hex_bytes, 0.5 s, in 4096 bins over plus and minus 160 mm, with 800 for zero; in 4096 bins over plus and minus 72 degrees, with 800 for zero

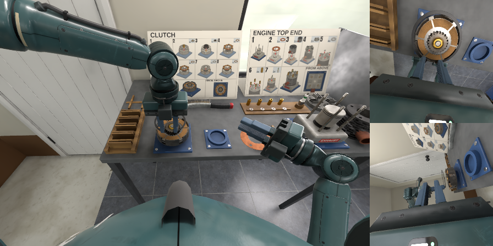R 171 299 285, -78 -1 62, -2 100 0, 16. L -50 332 301, 0 100 0, 100 0 2, 30. Base. Camera 434, 0 72 70, 100 0 0

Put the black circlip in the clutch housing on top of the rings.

800800800800800800DB77C282C80D800800800FFF800800800
